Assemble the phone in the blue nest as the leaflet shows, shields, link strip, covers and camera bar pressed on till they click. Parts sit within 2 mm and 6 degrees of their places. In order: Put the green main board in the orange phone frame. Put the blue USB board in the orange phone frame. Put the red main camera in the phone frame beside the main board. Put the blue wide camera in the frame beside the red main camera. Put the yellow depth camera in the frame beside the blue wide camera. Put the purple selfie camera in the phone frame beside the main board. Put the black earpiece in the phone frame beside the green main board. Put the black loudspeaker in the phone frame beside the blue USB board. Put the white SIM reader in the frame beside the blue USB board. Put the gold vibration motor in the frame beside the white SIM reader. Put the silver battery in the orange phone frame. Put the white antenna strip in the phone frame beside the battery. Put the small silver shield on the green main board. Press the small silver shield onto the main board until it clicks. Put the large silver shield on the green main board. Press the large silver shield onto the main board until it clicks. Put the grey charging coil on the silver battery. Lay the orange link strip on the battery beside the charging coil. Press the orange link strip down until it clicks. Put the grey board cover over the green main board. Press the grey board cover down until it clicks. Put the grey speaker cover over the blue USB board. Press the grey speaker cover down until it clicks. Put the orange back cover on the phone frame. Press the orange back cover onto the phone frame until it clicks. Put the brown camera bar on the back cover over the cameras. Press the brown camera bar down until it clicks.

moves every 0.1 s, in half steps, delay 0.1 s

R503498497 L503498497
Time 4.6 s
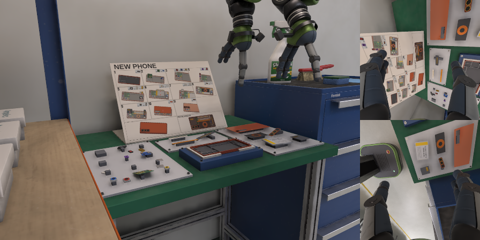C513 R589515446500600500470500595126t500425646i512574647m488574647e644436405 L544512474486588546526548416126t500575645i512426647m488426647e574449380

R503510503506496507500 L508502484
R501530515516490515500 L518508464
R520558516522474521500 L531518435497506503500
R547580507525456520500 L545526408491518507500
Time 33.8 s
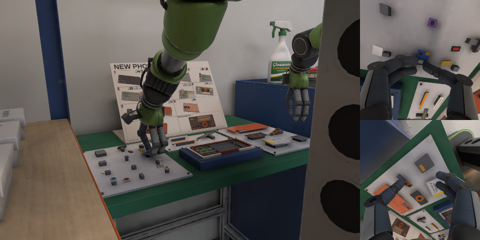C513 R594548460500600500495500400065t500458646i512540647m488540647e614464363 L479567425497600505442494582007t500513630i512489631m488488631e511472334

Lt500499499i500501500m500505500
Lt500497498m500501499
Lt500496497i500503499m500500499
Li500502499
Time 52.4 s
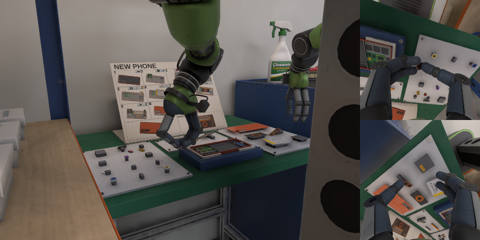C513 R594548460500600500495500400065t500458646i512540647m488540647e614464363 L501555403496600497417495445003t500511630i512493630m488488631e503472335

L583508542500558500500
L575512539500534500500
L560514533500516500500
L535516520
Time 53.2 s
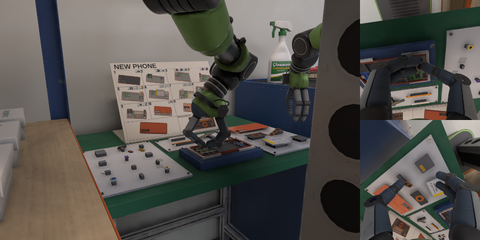C513 R594548460500600500495500400065t500458646i512540647m488540647e614464363 L517560412494600499404494474003t500511630i512493630m488488631e502473345

hold
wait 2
L500506500
L499510497
L499514497
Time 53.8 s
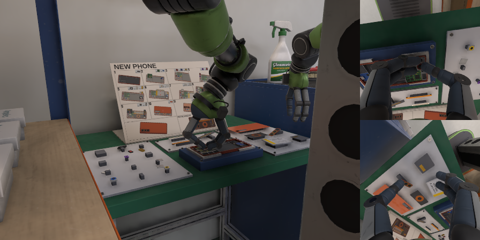C513 R594548460500600500495500400065t500458646i512540647m488540647e614464363 L517560412495600499403495474003t500511630i512493630m488488631e502473345

L501512498
L500510500
hold
hold
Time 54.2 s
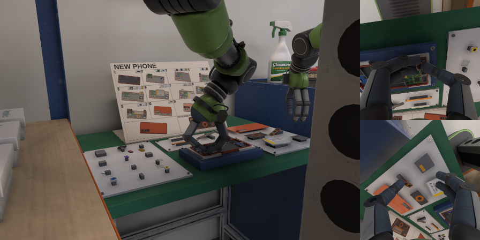C513 R594548460500600500495500400065t500458646i512540647m488540647e614464363 L517562412495600499403495474003t500511630i512493630m488488631e502473346

hold
Lt500498499m500502499
Lt500499500m500501500
Lt500501500i500499500m500499500
Lt500503500i500497500m500498500
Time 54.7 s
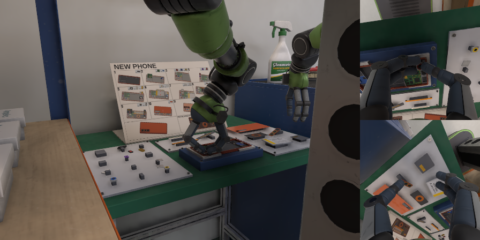C513 R594548460500600500495500400065t500458646i512540647m488540647e614464363 L517563412495600499404495474003t500511630i512493630m488488631e503473346

Lt500504500i500496500m500496500
Lt500509500i500490501m500492500
Li500491501m500495500
Lt500506500
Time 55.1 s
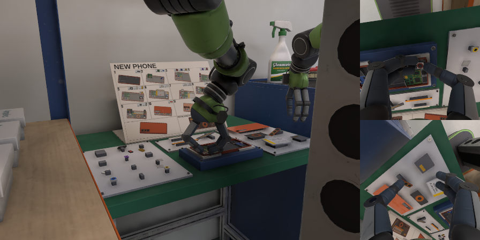C513 R594548460500600500495500400065t500458646i512540647m488540647e614464363 L517563412495600499404495474015t500516630i512486630m488483631e503473346

Li500496500m500499500
hold
hold
L501496498
L501492498
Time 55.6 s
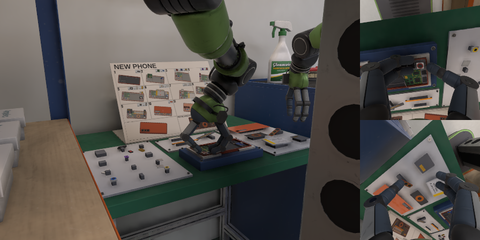C513 R594548460500600500495500400065t500458646i512540647m488540647e614464363 L517563412495600499404495474023t500521630i512481631m488481631e503473346

L501484498
L500476500
L500474500
L500474500
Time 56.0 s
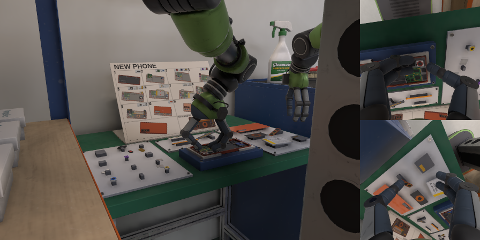C513 R594548460500600500495500400065t500458646i512540647m488540647e614464363 L517560412495600499403495474023t500521630i512481631m488481631e502473345

L501482498
L500488500
L500494500
hold
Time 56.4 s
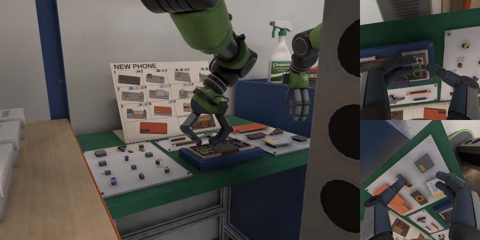C513 R594548460500600500495500400065t500458646i512540647m488540647e614464363 L517557412495600499403495474023t500521630i512481631m488481631e502473344

hold
hold
L502504501502500490500
L504508501505500481500
L504510501505500474500
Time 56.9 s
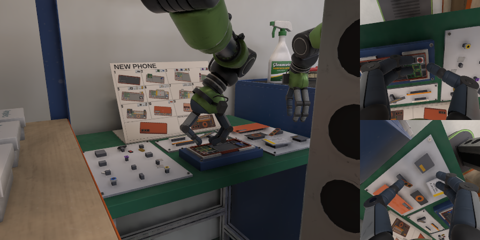C513 R594548460500600500495500400065t500458646i512540647m488540647e614464363 L517557412497600499403497474023t500521630i512481631m488481631e502473344

L504508501507500475500
L504510501507500477500
L505514504506500479500
L504516501504500484500
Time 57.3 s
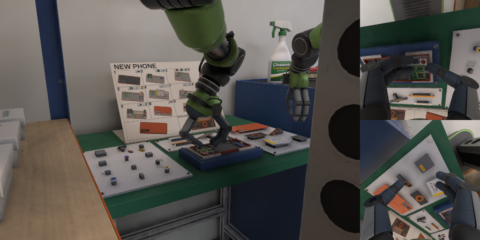C513 R594548460500600500495500400065t500458646i512540647m488540647e614464363 L518559412512599503404512474023t500521630i512481631m488481631e501472340

L502518501
L501514498
L500510500
L502504501
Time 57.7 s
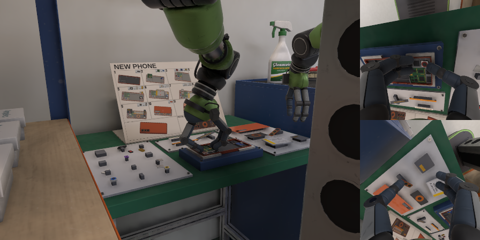C513 R594548460500600500495500400065t500458646i512540647m488540647e614464363 L519562413517598504405517475023t500521630i512481631m488481631e501472339

hold
L504500501
L504500501
L506500502
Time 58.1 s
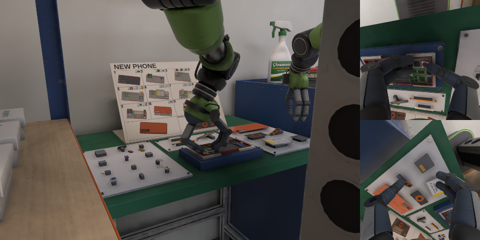C513 R594548460500600500495500400065t500458646i512540647m488540647e614464363 L519562413517598504405517475023t500520629i512481631m488481631e501472339

hold
hold
L503498499
L503494499
L500490500
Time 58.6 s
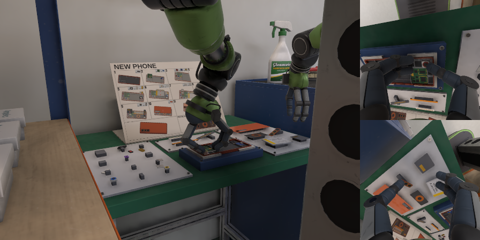C513 R594548460500600500495500400065t500458646i512540647m488540647e614464363 L520562413517599504405517475023t500520629i512481631m488481631e501472340

L489480502
L477474504
L473472505
L474476505
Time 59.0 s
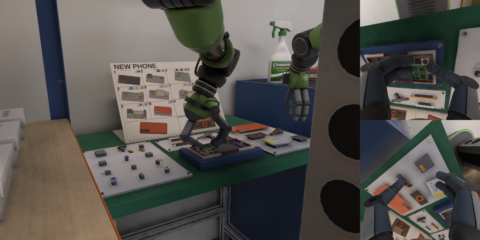C513 R594548460500600500495500400065t500458646i512540647m488540647e614464363 L518559414517598504405517475023t500520629i512481631m488481631e501472339

hold
L490492503
hold
hold
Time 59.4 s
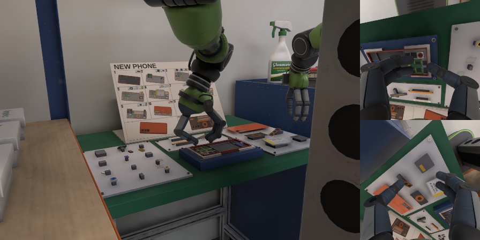C513 R594548460500600500495500400065t500458646i512540647m488540647e614464363 L515557414517598504405517475023t500520629i512481631m488481631e502472338

hold
L480500486m500501500
L455500472499498502500t500497499i500502499m500502499
L422502452498490506500t500499500i500501500m500501500
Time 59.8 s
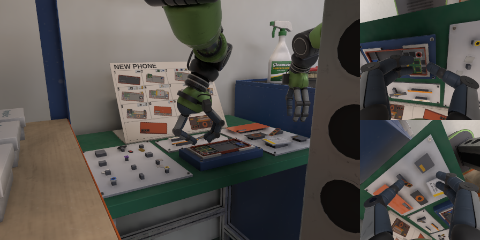C513 R594548460500600500495500400065t500458646i512540647m488540647e614464363 L513556414517598503405517475022t500520629i512481631m488481631e502472337

L400502437496480511500t500497499i500502499m500502499
L379500425491466518500t500500501i500500501m500500501
L366500418489456524500i500501500m500501500
L360500413488452526500
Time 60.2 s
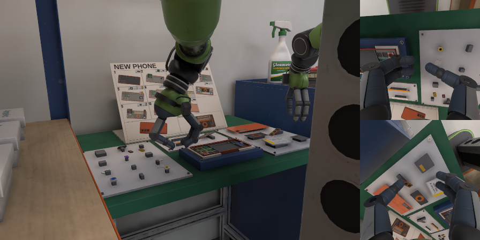C513 R594548460500600500495500400065t500458646i512540647m488540647e614464363 L497557404511599502408511463019t500518629i512482630m488482631e504470329

L360500413490454526500
L370500419492464521500
L386498429494476515500
L408498442496488509500
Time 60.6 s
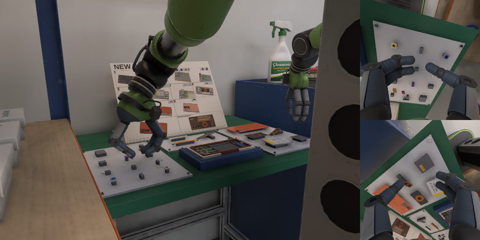C513 R594548460500600500495500400065t500458646i512540647m488540647e614464363 L474557390499600498419498441019t500519630i512483630m488483631e513469326

L431500455
L457506471
L478510485
L491512495
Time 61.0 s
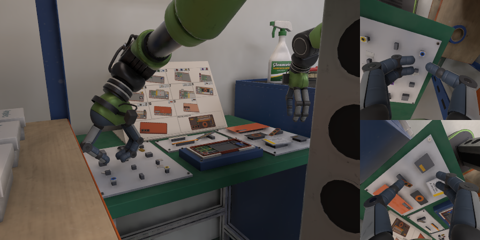C513 R594548460500600500495500400065t500458646i512540647m488540647e614464363 L463557383497600497421496439019t500519630i512483630m488483631e520469328

hold
L500506500
hold
hold
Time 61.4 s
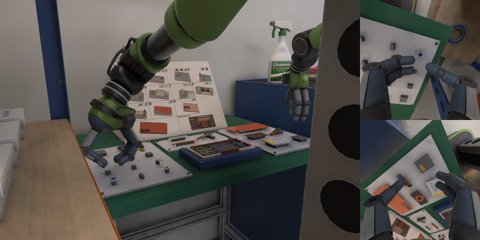C513 R594548460500600500495500400065t500458646i512540647m488540647e614464363 L462559383496600497421495439019t500519630i512483630m488483631e521469329

hold
L500516500500496500500
L500534500500492500500
L500540500
L498536499
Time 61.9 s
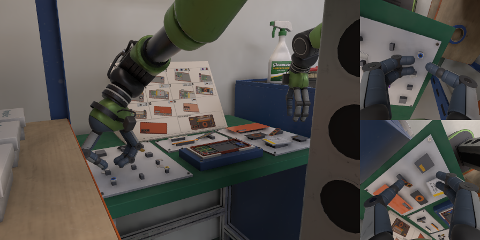C513 R594548460500600500495500400065t500458646i512540647m488540647e614464363 L462560383496600497422495438019t500519630i512483630m488483631e520470330

L498526499
L500518500
L500510500
hold
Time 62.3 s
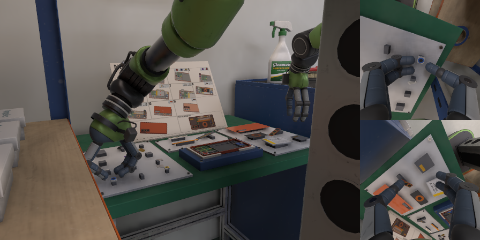C513 R594548460500600500495500400065t500458646i512540647m488540647e614464363 L462566383496600497423495436019t500519630i512483630m488483631e519470332

hold
hold
Lt500495499i500504500m500504500
Lt500494499i500505500m500505500
Lm500505500
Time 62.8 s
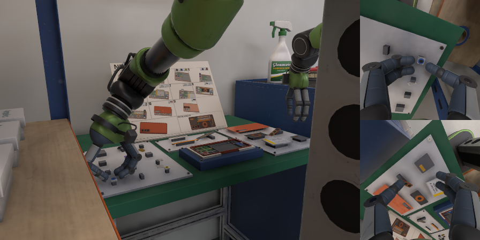C513 R594548460500600500495500400065t500458646i512540647m488540647e614464363 L462567383496600497423495436018t500518630i512483630m488484631e518470332

Lt500495500i500505500m500505500
Lt500496500i500505500m500505500
Lt500496500i500505500m500505500
Lt500500501i500500501m500505500
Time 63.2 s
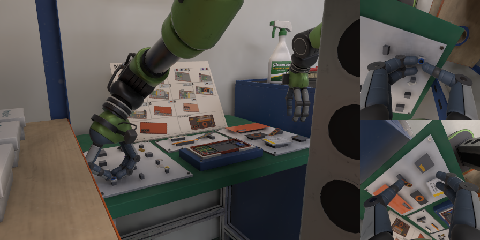C513 R594548460500600500495500400065t500458646i512540647m488540647e614464363 L462567383496600497423495436005t500511629i512489630m488490631e518470332

Li500501500m500502500
Lt500498498i500502498m500500499
hold
Lt500497498i500503498m500501499
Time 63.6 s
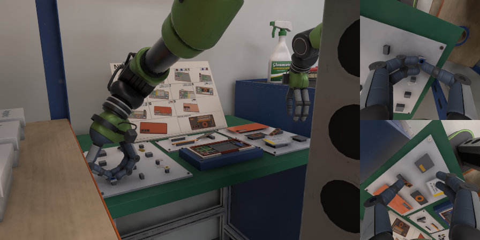C513 R594548460500600500495500400065t500458646i512540647m488540647e614464363 L462566383496600497423495436003t500511630i512489631m488493630e518470332

L500496500t500497499m500501500
L500490500
L501482498
L502476501
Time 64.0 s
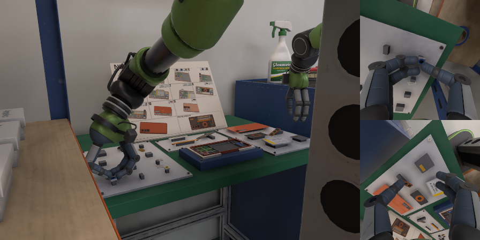C513 R594548460500600500495500400065t500458646i512540647m488540647e614464363 L462566383496600497423495436002t500510629i512489631m488494630e518470332

L502470501
L502466501
L501470498
L500478500
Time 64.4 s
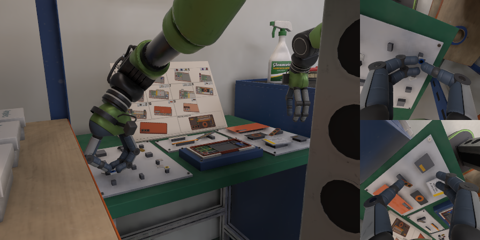C513 R594548460500600500495500400065t500458646i512540647m488540647e614464363 L462562383496600497423495436002t500510629i512489631m488494630e519470331

L500488500
L500494500
hold
hold
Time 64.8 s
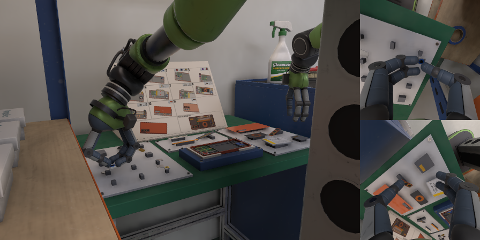C513 R594548460500600500495500400065t500458646i512540647m488540647e614464363 L462559383496600497423495436002t500510629i512489631m488494630e520469330

L518490509
L538484523
L568480540
L591484553500498500500
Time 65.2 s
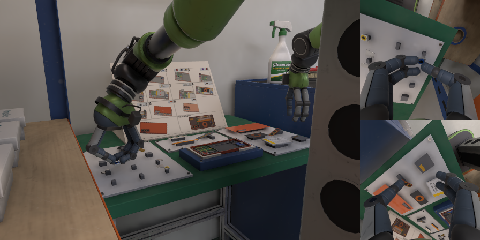C513 R594548460500600500495500400065t500458646i512540647m488540647e614464363 L466557385496600497423495436002t500510629i512489631m488494630e519469328

L612490566
L625494572498496499500
L631498577499496497500
L633500578499496497500
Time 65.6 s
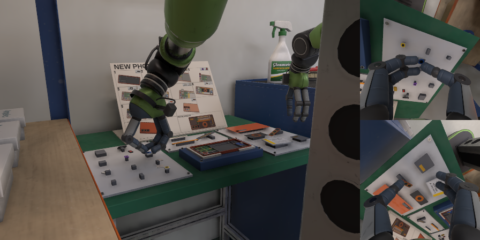C513 R594548460500600500495500400065t500458646i512540647m488540647e614464363 L484556396495600497424494435002t500510629i512489631m488494630e509470328

L633500578503496497500
L634500576508496496500
L622504567510496495500
L608508560508498495500
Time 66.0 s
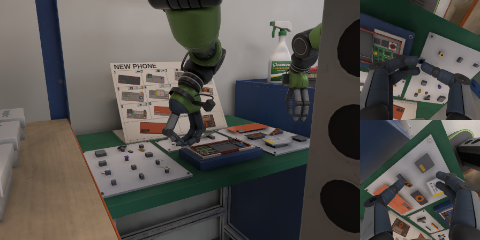C513 R594548460500600500495500400065t500458646i512540647m488540647e614464363 L505556409495600499426495433002t500510629i512489631m488494630e503473340

L583514546500500496500
L561518536490500498500
L535520522
L517518511
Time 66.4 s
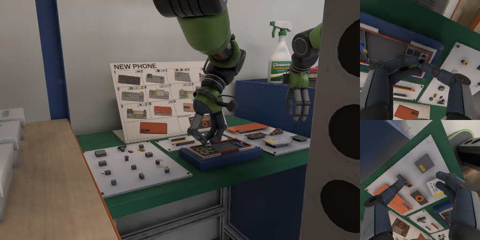C513 R594548460500600500495500400065t500458646i512540647m488540647e614464363 L518558416496600498426495433002t500510629i512489631m488494630e505473352

L506514502
hold
L499504497
hold
